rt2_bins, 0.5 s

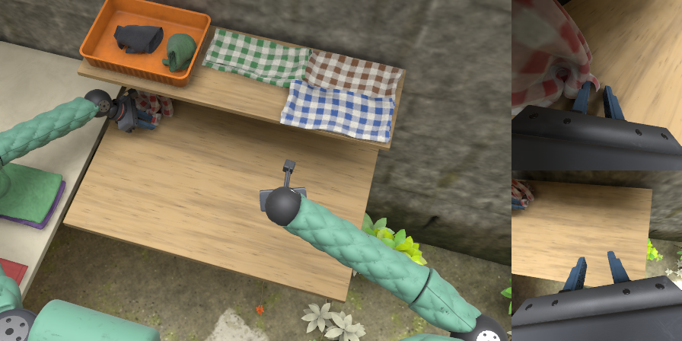R 627 -207 331, 53 13 -84, 33 -94 6, 40. L 904 311 22, 31 -60 -74, -88 -47 0, 25. Base. Camera -19 -317 1705, 45 12 -89, 28 -96 1

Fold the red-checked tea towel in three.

0 128 128 128 128 128 128 163 129 126 127 128 128 128 213 128 128 128
